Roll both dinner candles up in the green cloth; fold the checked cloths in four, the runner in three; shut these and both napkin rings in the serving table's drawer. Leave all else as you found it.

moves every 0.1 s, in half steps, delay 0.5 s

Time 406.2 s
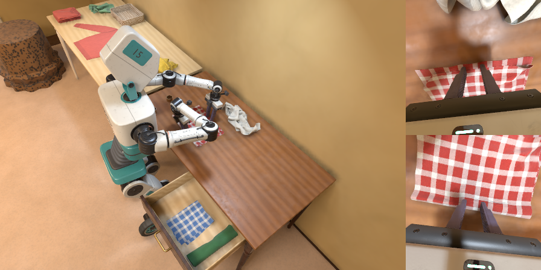C550 R481834542516598512557500418038e514758475 L520834568486598490556500417038e455758578

hold
R500506500500500500497
hold
R500506500500500500494 L500508500499498502492
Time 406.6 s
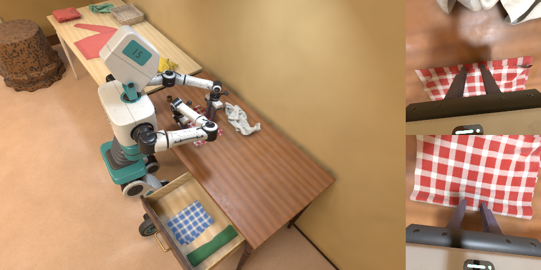C550 R481834542517598512557500418038e514758475 L520835568486599491556500417038e455758578

hold
R500506500500500500493 L499508502499500502493
hold
R500508500500500500492 L499508502502500501492
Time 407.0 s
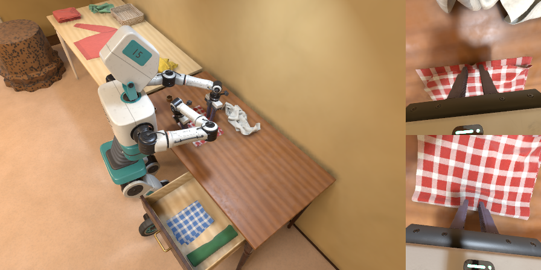C550 R481834542517598512557500418028e514758475 L520835568486599490556500417030e455758578

R500508500500500500492 L499508502502500501492
R499508497499500502495 L499508502500500500495
hold
hold
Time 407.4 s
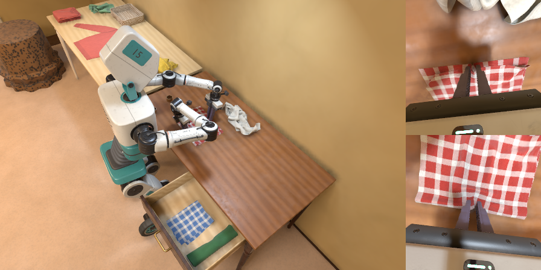C550 R481834542517598512557500418015e514758475 L520835568486598490557500418016e455758577

L499510502
hold
L499508502
hold
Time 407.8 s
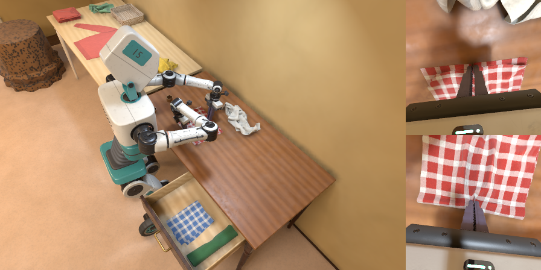C550 R481834542517598512557500418002e514758475 L520835568486598490557500418006e455758578

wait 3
R498504499 L499506502
R498500499 L499502502
R498494499 L501496503
R498486499 L502490501
R498482496 L500482500
R498478496 L498478499
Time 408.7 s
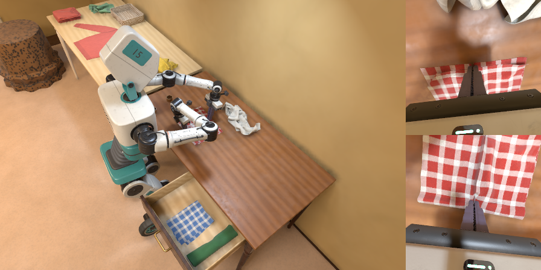C550 R481834542517598512557500418002e514758475 L520835568486598490557500418003e455758578

R495474497 L496474500
R491470495 L495470497
R491466492500500500500 L493466496
R491466492 L493466496
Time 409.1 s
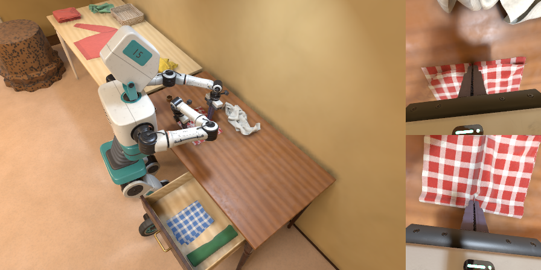C550 R481832542517598512557500418002e515757475 L520832567485598490557500418003e455757579

R494480494 L497478498
R497494498
L502500501
hold
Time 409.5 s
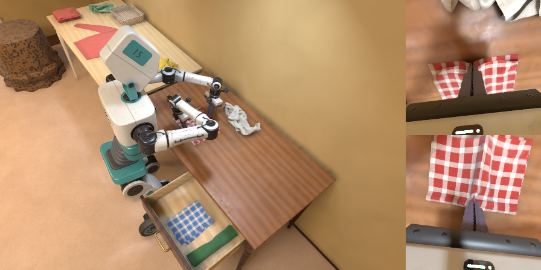C550 R479825541517598512557500418002e515753475 L518826567485598490557500418003e454753583

R498498499 L502496501
R498482499 L502482501
R498464499500502500500 L500464500
R497456498 L500454500501502498500
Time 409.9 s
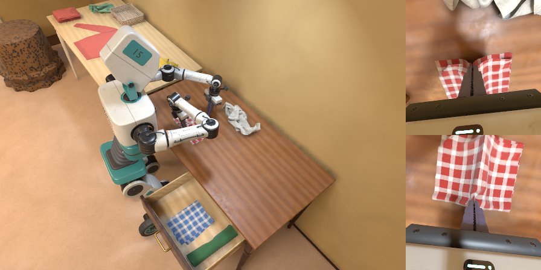C550 R479823540517598512557500418002e515752475 L518823567485598490557500418003e453752584

R497456498 L500452500
R499456497499502502500 L500452500
R499454497 L502450501
R499450497499498502500 L502446501500498500500
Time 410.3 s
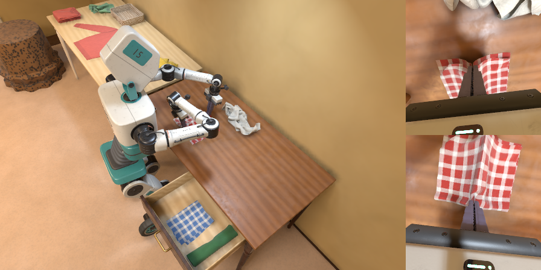C550 R478820540517598512557500418002e515751475 L518821566485598490557500418003e454751584

R500446496497494501500 L501444503501494498500
R504444493498492499500 L500442504503492499500
R505444491500492500500 L497444505500492500500
R506452490499492502500 L497452505500492500500
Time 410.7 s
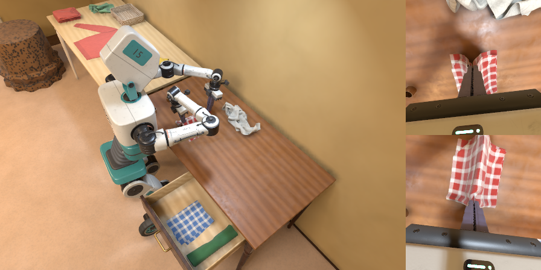C550 R478809540517598512556500417002e515745474 L518809566486598490556500417003e453744584

R506462490499490502500 L499462506501490498500
R511474488498484499500 L496474507501482498500
R515484486498476499500 L494482510501476498500
R520490481498472499500 L491488511499472497500
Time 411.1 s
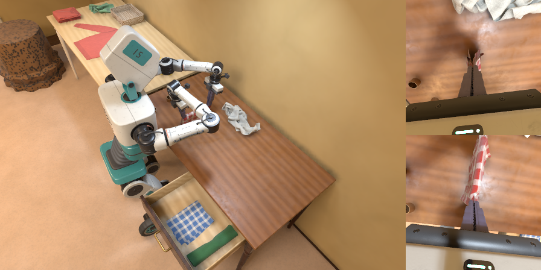C550 R479798539517598512559500420002e515740474 L517798567486598490560500420003e453740584

R525490477498470499500 L490490510499470497500
R529492477498470499500 L487490511498468496500
R532494477497468498500 L485492510498468496500
R534494476498468496500 L485494510498468496500
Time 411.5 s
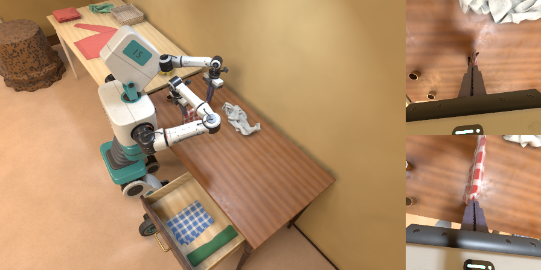C550 R481791537516598514567499426002e516736470 L516791568488599488568500426003e451736586

R537494475498468496500 L486494508498468499500
R536496477499468497500 L487494506498468499500
R534496480498468496500 L489496503498468499500
R531498481498470496500 L490498501498468499500
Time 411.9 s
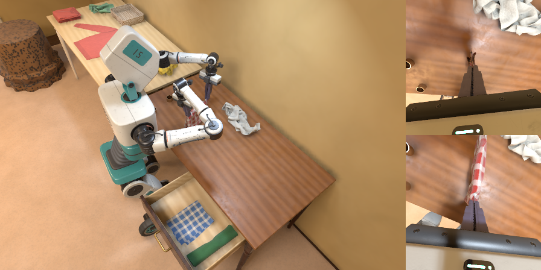C550 R487789531513598516584498446002e519738459 L513788570494599485584497446003e445735596

R532498484497470498500 L489498499501470498500
R534498485497470498500 L489498496504470498500
R534498485498470496500 L487498495504468498500
R533498487498470496500 L485498494503468499500
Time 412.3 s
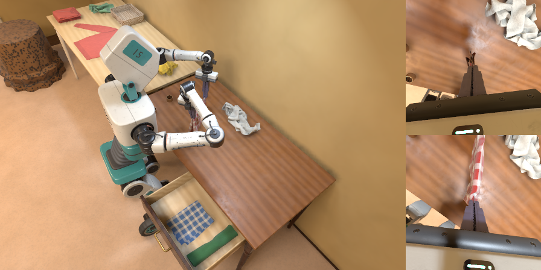C550 R494788527511598518594496465002e519739451 L511787572499599483593495465003e441734602

R534498489498470496500 L483498493503470499500
R535500490498470496500 L484500491502470497500
R537500491498470496500 L483500490502470497500
R536500493498470496500 L482500487502470497500
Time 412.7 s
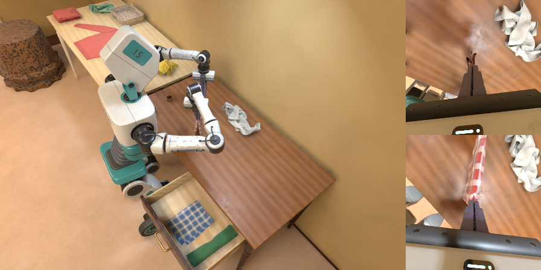C550 R501787524509598519599494487002e520741444 L508787571504599484599494487003e437734606

R534500492498472496500 L482500487502472497500
R522500494498482499500 L488498493501482498500
hold
hold
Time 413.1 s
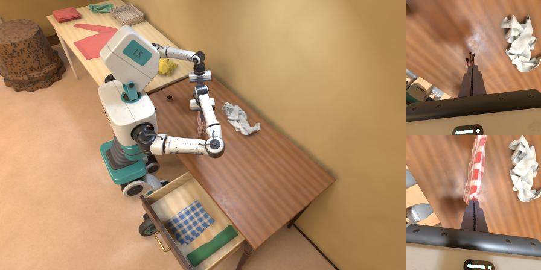C550 R509787522507598520599491510002e519743439 L505787569510599487599491510002e432733610

R500500500
hold
hold
hold
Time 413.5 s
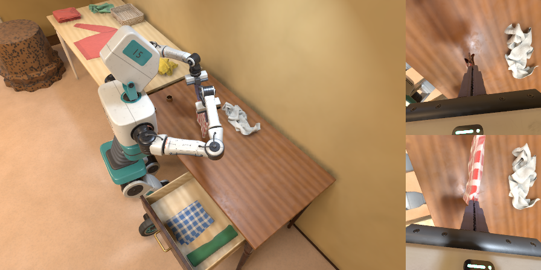C550 R515787520504598520596490526002e519744436 L502786566514598489596489526002e429731612

hold
hold
hold
hold
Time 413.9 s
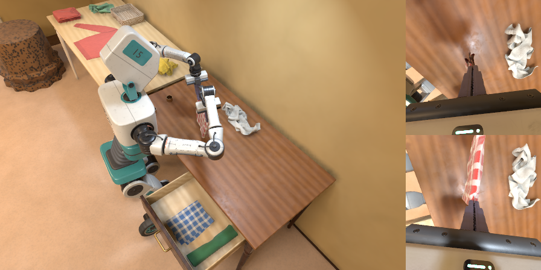C550 R515787521504598520596490526002e519744436 L502786566514598489596489526002e429731612

hold
hold
hold
hold
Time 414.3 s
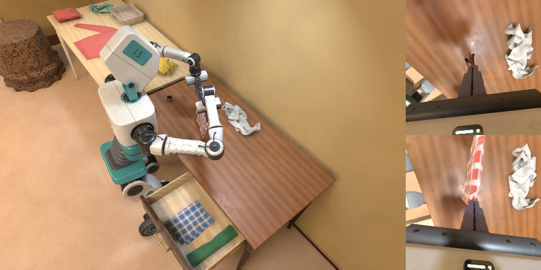C550 R515787521504598520596490526002e519744436 L502786566514598489596489526002e429731612

hold
hold
hold
hold
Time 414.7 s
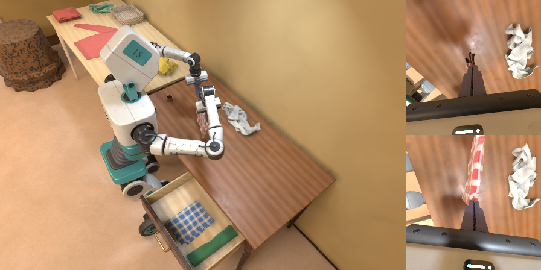C550 R515787521504598520596490526002e519744436 L502786566514598489596489526002e429731612

hold
hold
R500482500e499482502 L501484503
R500394500 L503394502
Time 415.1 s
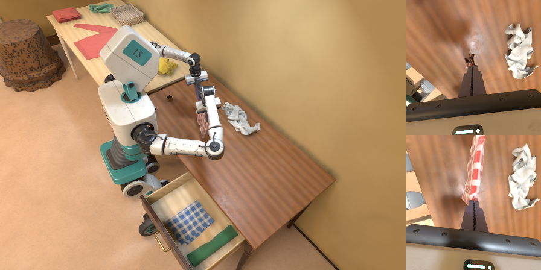C550 R515787521504598520596490526002e519744436 L502786566514598489596489526002e429731612

R498332499 L502332501
R497462498 L496462500
R501632498 L497634501
R504642500 L502644504
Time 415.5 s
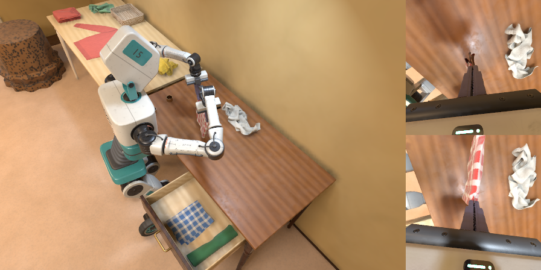C550 R515787521504598520596490526002e519744436 L502786566514598489596489526002e429731612

R498556499 L500556500
L496504500
hold
R503504499
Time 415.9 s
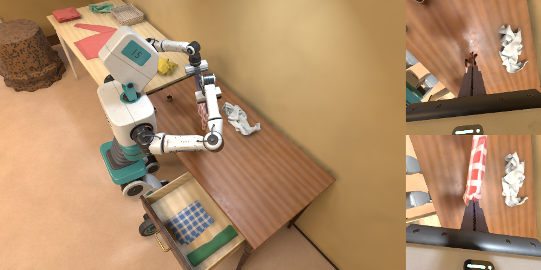C550 R514774520505598519596490526002e518735440 L502774566514598490596489526002e430723609

hold
hold
hold
hold
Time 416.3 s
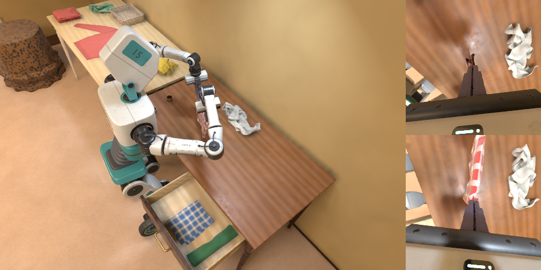C550 R514786521505598520596490526002e519743436 L502786566514598490596489526002e429732612

hold
hold
hold
hold
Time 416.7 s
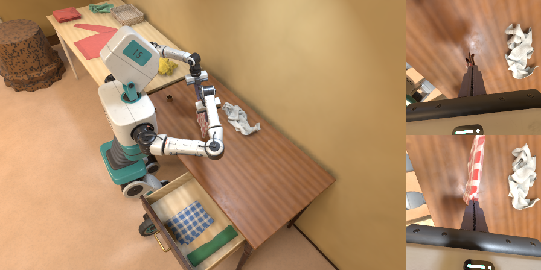C550 R515787521505598520596490526002e519744436 L502786566514598489596489526002e429732612

hold
hold
hold
hold
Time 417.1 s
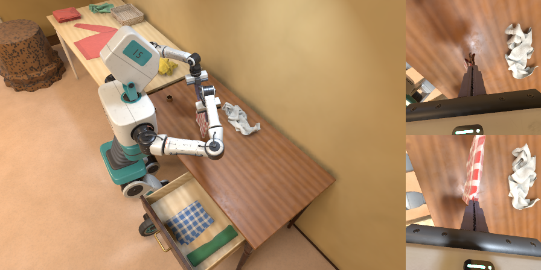C550 R515787521505598520596490526002e519744436 L502786566514598489596489526002e429732612

hold
hold
hold
hold
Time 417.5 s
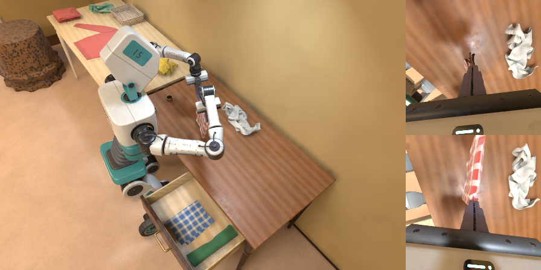C550 R515787521505598520596490526002e519744436 L502786566514598489596489526002e429732612

hold
hold
B500500498
B500500493
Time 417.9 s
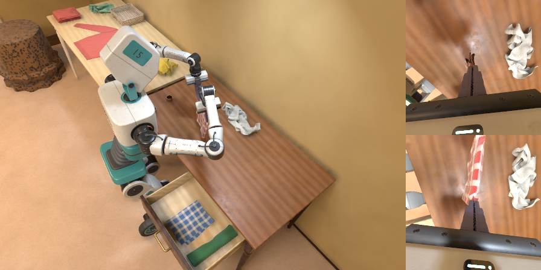C550 R515787521505598520596490526002e519744436 L502786566514598489596489526002e429732612

B500500484
B500500475
L501502498 B500500466
B500500458
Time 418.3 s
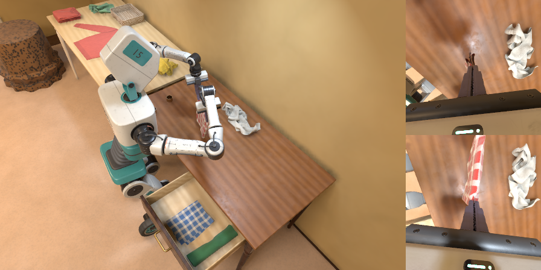C550 R515787521505598520596490526002e519744436 L502786566514598489596489526002e429732612

R500500496 L500500500 B500500451
B500500445
B500500439
L500500500 B500500433
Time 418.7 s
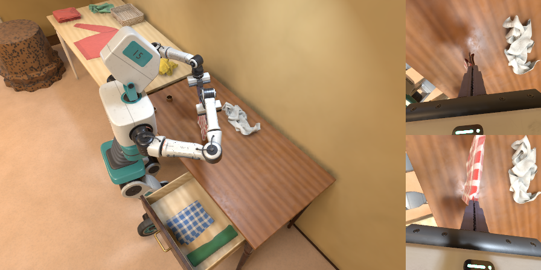C550 R516787514506598519597490521002e516744431 L506786561513598489597489521002e435732611

B500500428
B500500424
B500500421
R500500498 B500500420
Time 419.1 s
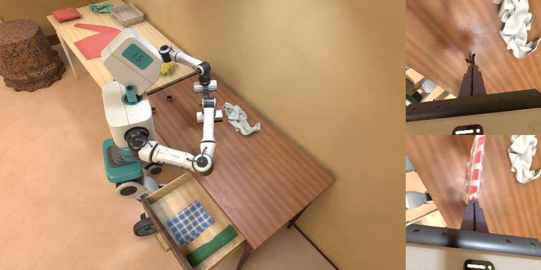C550 R518787496509598518599490505002e506744415 L515787543511598487599490505002e451732604

B500500419
B500500418
B500500419
L500500500 B500500421
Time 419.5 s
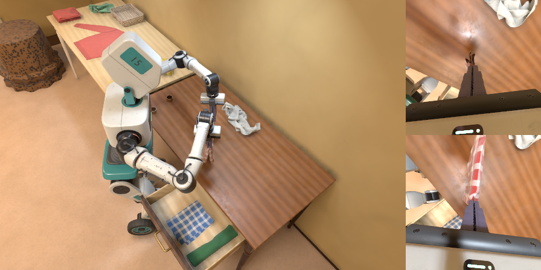C550 R515787470512598516598490483002e487744394 L523787517508599485598490483002e474732591

B500500424
B500500427
B500500431
B500500437
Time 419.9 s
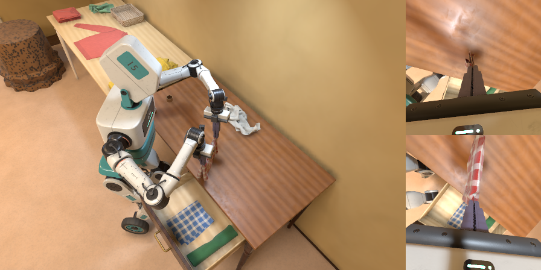C550 R506787443516598512591490460002e459744376 L525787486504599483591490460002e496732570

B500500443
L502498504 B500500449
R500500500 B500500456
B500500464
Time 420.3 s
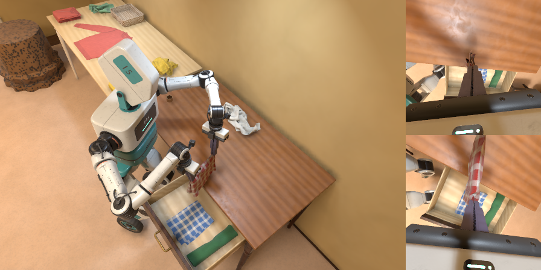C550 R490787418519598508578490438002e424744365 L519787455500599483578490438002e514732540

B500500473
R500500500 B500500481
L502500503 B500500490
R501500502
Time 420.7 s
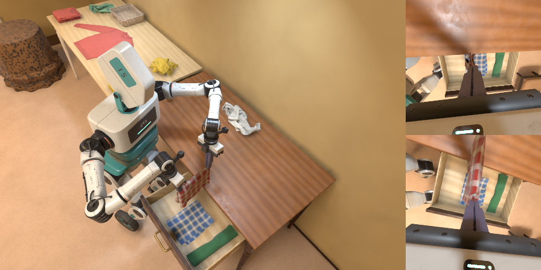C550 R478787406520598505568490427002e407744363 L513787438497599483568490427002e519732526

hold
hold
hold
R500500500 L500500500500500500500
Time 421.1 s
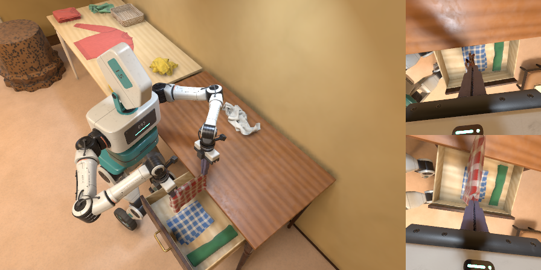C550 R471787401520598504562490423002e396744363 L508787430496599483562490423002e521732516

R497500502 L498500501
R475504514502502503500 L478504514504502499500
R450510530503504508500 L455510526508504501500
R438514537504504509500 L447516532511504502500
R440518537504504509500 L448520534512504503500
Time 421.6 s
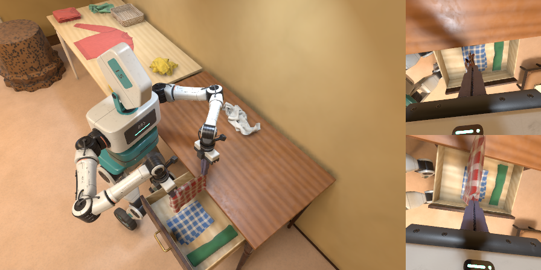C550 R471787401520598504562490422002e396744363 L508787430496598483562489423002e521732515

R446522535504506512500 L452522533512504503500
R451524534504504512500 L457524532511504502500
R456526535503502510500 L461528534508504501500
R459532536502502509500 L464532535508502501500
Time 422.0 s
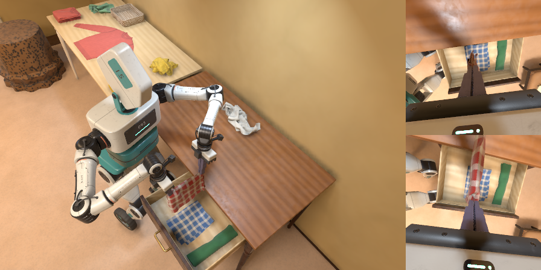C550 R466788404518598504562493422002e394744363 L503788433495599486561492422002e521732516

R461538534502502509500 L466538535508502501500
R462542533502500509500 L466542535507502500500
R466544531502500509500 L470544533507500500500
R469546528502502509500 L474548529509500498500
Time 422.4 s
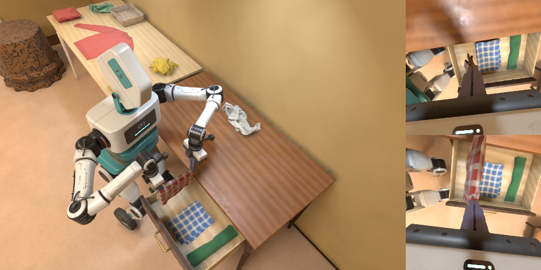C550 R454792412511599507559499420002e391746362 L493792440493600493559499420002e521733515

R477548522500502507500 L481550524
R482550516500500507500e508520504 L486550518506502498500
R488550511e505516504 L491550514
R494550505498500504500e504520502 L496550508503500498500
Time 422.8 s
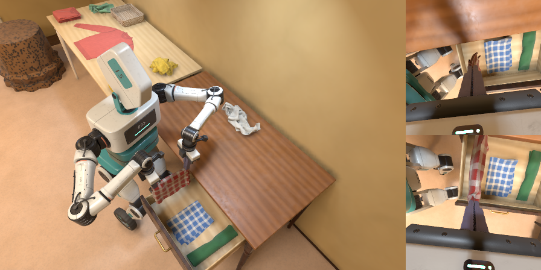C550 R446800419506600508559503419002e391749362 L485800447493600498558503419002e522735516

R495552504 L499552506503500498500
R497554502498500504500 L499552506
R496554501 L499554506503500498500
R496554501 L501556504502500496500
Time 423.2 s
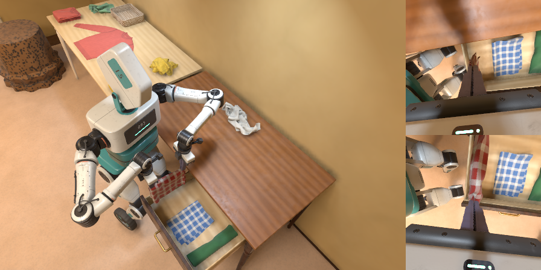C550 R441810425501600509558506419002e392754362 L480810452493600502558506419002e523740515

R497558500497500502500 L501558502502500496500
R499556498 L502556503
R500536500 L504536502
R497514500 L503514500
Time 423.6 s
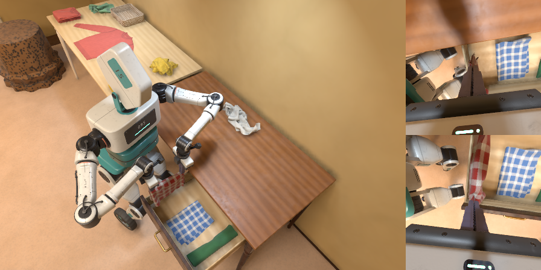C550 R440821426499600508558507419002e393759363 L479821453494600504558507419002e523745514

hold
R499502498500500503500
hold
hold
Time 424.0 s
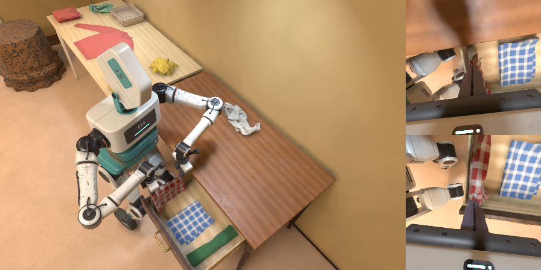C550 R440833426498600507558507419002e393765364 L478833454495600505558507419002e522751512

hold
hold
hold
hold
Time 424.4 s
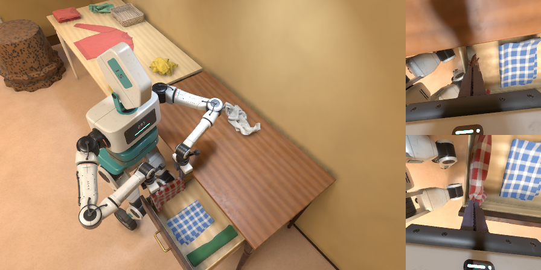C550 R440835426498600507558507419002e393766364 L478835454495600505558507419002e522752512

hold
hold
hold
hold
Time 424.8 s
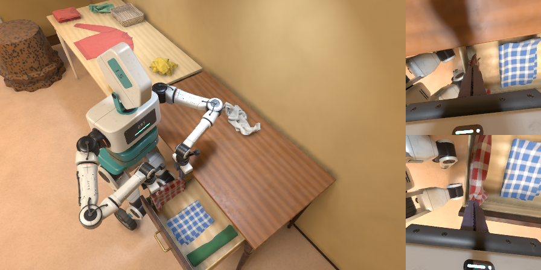C550 R440835426498600507558507419002e393766364 L478835454495600505558507419002e522752512

hold
hold
hold
hold
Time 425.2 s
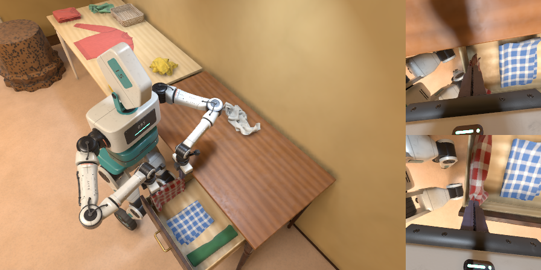C550 R440835426498600507558507419002e393766364 L478835454495600505558507419002e522752512

hold
hold
hold
hold
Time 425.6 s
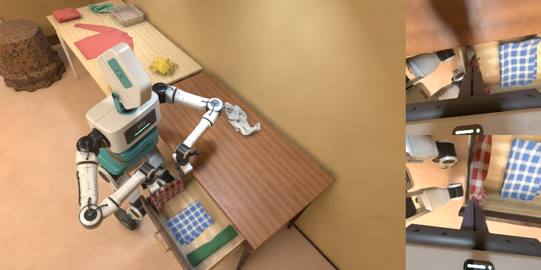C550 R440835426498600507558507419002e393766364 L478835454495600505558507419002e522752512

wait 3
R500502497503502498500 L505502504
R503504498506502495500 L506504505503500500500
R503504500508502494500 L506506505502500503500
R504506502508502494500 L508506504502500503500
R504506502507502492500 L509504506502500503500
R504504499508502491500 L506504505
R503504500510500493500 L506506505501500502500
R503504500508500494500 L506506505502500503500
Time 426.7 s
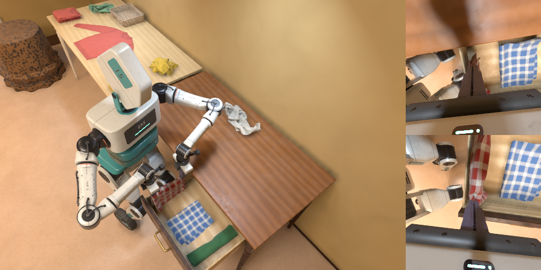C550 R440835426500600509558508419002e390766364 L479835454495600505558507419002e522752512

hold
hold
R499502498
hold
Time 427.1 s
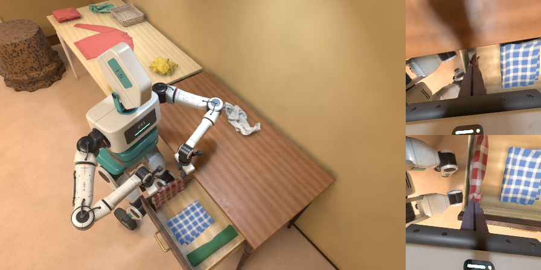C550 R441836427506599516557509419002e384767363 L480836455492599506558509419002e522753514

hold
hold
hold
hold
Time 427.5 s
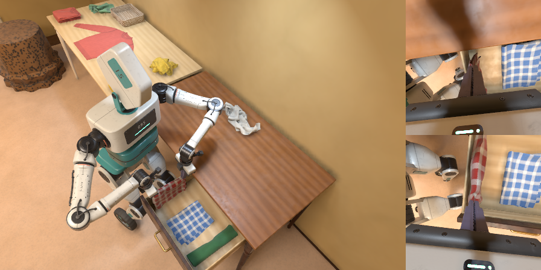C550 R442836427510598519558510419002e381767363 L480837455490599506558511419002e523754515

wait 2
R500512497 L503508498
R502520496 L503518498
R502524496 L504522495500500500500
R504522495 L505520494
R508520487500502500500 L510520487
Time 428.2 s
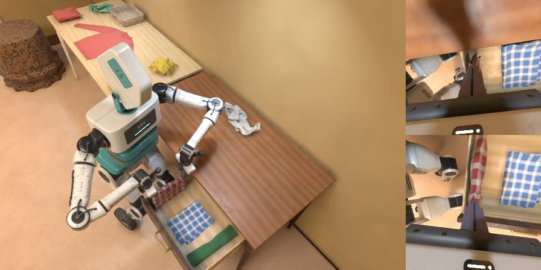C550 R442836427510598519558510419002e381767363 L480837455490599506558511419002e523754515

R514520479501502502500 L516520481
R520520470 L520518473501500502500
R525520466501500502500 L524520469e492504476
R526524461501500502500 L528524464503500500500
